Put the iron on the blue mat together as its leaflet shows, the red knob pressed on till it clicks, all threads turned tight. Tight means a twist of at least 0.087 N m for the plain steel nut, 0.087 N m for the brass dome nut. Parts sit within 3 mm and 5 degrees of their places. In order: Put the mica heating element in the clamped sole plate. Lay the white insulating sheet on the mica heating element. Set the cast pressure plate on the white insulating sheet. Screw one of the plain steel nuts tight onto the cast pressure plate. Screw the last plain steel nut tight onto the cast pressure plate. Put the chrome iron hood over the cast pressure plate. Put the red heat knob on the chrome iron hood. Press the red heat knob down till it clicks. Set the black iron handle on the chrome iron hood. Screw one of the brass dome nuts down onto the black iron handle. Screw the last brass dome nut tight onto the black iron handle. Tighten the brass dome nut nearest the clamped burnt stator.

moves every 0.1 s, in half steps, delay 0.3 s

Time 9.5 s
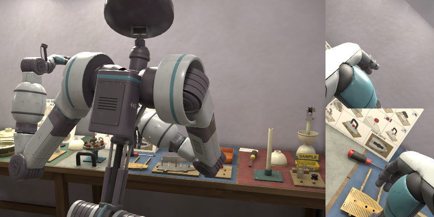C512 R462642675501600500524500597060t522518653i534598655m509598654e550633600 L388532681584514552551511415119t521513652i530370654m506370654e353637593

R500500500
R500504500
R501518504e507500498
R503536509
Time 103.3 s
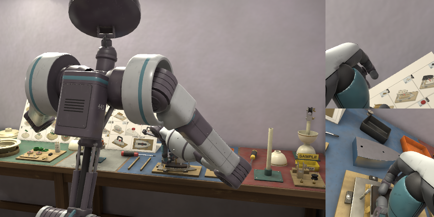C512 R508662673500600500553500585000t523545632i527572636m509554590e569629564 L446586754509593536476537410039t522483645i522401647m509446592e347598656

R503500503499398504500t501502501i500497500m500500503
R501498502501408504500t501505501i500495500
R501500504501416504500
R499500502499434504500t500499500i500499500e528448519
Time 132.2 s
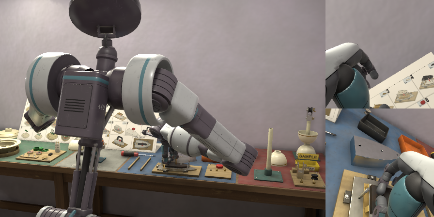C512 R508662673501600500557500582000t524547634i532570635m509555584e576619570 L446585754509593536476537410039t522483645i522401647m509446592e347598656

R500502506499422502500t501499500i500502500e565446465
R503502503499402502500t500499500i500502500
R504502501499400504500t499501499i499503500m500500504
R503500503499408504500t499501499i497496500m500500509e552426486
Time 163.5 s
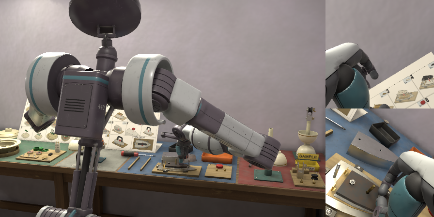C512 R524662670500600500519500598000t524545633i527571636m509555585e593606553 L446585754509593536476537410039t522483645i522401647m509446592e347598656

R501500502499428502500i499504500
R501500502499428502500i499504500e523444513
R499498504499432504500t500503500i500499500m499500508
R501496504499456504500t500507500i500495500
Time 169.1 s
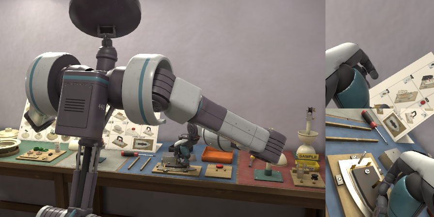C512 R524662670500600499474501597000t524546633i527571635m509554589e595604550 L446585754509593536476537410039t522483645i522401647m509446592e347598656

R497500497501602496500t499500500i500501500m500500501
R497500497501576496500t500499500
Ri500501500
R499500502499474498500t500498500i500501500e523476494
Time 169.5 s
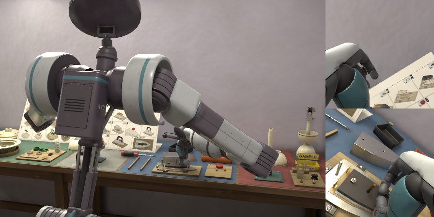C512 R524662670499600500543501590000t524546633i527571635m509554589e583620553 L446585754509593536476537410039t522483645i522401647m509446592e347598656

R501502502499424498500t500497500i500503500
R503500503500402500500
R502500501499402502500t500498500i499503500m500500501e563422477
R501498502501410504500t500504501i500496500m500500503
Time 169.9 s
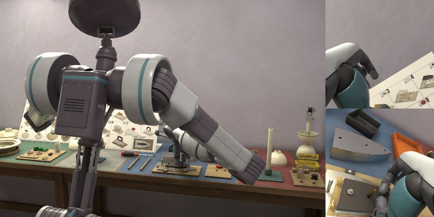C512 R524662670500600500541500591000t524545633i527572636m509554589e585617552 L446585754509593536476537410039t522483645i522401647m509446592e347598656

R501498504501420504500t500505501i500495500
R501500504499426504500
R501498504499440504500t500503498i500496498
R501498502501466504500t502515491i502487492m500500498
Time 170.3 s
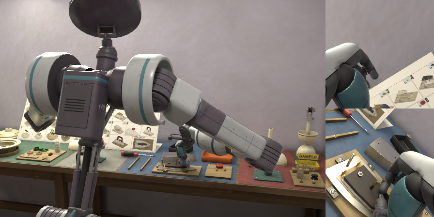C512 R524662670502600500472501596000t524544633i527573636m509554591e596603550 L446585754509593536476537410039t522483645i522401647m509446592e347598656

R499500502499502502500t503518489i504484490m500499496e497512495
R501502498499542502500t503518490i504483489e483544478
R501500498500566500500t503519490i504482489m500500496
R499500498500578500500m500500496
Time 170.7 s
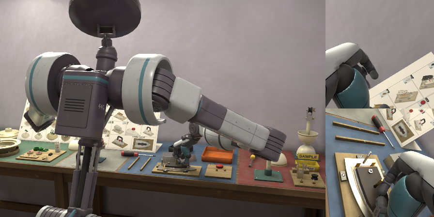C512 R524662671501600500442500581000t524546633i527571636m509554591e597599552 L446586754509593536476537410039t522483645i522401647m509446592e347598656

R498500499502584499500i504481488m500500496
R498500499502590499500t503519489m500500496
R498500499501598498500i504480487
R498498499501598498500e421574541
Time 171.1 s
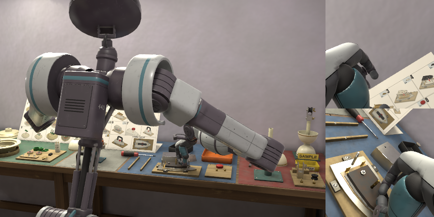C512 R524662670500600499495501600000t524547633i527571636m509554586e591611548 L446585754509593536476537410039t522483645i522401647m509446592e347598657

R498498499501566496500t503521488i504479486m500501499
R498498501
hold
Rt504522487i505478485m500500498
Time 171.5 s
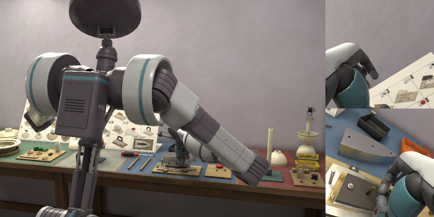C512 R524662669499600500555501583000t524547633i528570636m509554583e578625553 L446585754509593536476537410039t522483645i522401647m509446592e347598656

Rt503517490i504483489m500500499
R501498502501498498500t501506497i501494497
R501498502501490498500t500499500i501500500m500500501
R503498505500454500500i500501500
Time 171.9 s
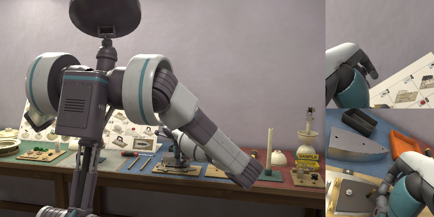C512 R524662669500600500556500583000t524547633i527570636m509555581e577626554 L446585754509593536476537410039t522483645i522401647m509446592e347598656

R501500504499416502500t500499500e570434467
R503502503499402502500t500499500i499502500
R503500503499404502500t500501500i500498499m500499508
R503500505499412504500t501504499i501495498m500499509
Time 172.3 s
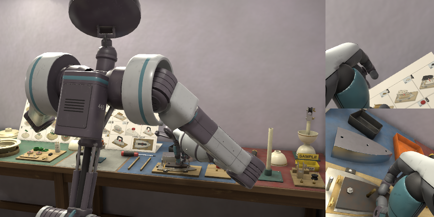C512 R524662670501600499526500596000t524545633i527571636m509555582e585619551 L446585754509593536476537410039t522483645i522401647m509446592e347598656

R501500504501420504500
R499500502501426504500t501504498m500501502
R499502502499450504500
R499502502499478504500t500504498m500500499
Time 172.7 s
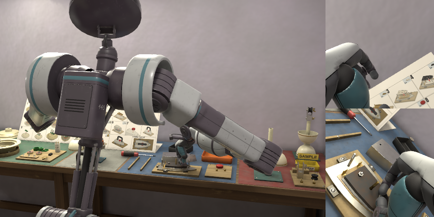C512 R524662671502600500461501592000t524545633i527570636m509554590e595605550 L446585754509593536476537410039t522483645i522401647m509446592e347598656

R500502500499518502500t500505498i501496498m500500499e489524486
R501502498499554502500t500506498m500500498e477548472
R499502496500572500500
R499502496500582500500t501507497i501494497
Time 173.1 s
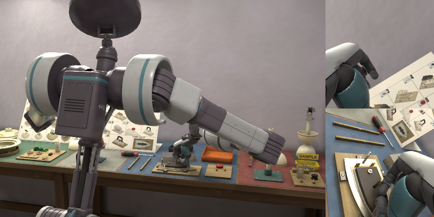C512 R524662671501600501443500582000t525545633i527570636m509554590e595603551 L446585754509593536476537410039t522483645i522401647m509446592e347598656

R499502498501590498500
R497502497501596498500t500503498i500496498
R497502497501604496500t499500500i500500501
R496502499501584496500t500499500i500501500e428562537
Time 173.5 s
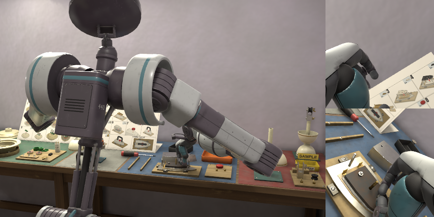C512 R524662670500600499503501600000t524546633i528570636m509554588e588616548 L446585754509593536476537410039t522483645i522401647m509446592e347598656

R496502499501540496500t500499500
R500502500501486498500t501499500i500502499
R502502501498434499500t500498500i500502500
R503500503498406499500t500496500i499504500e576428470
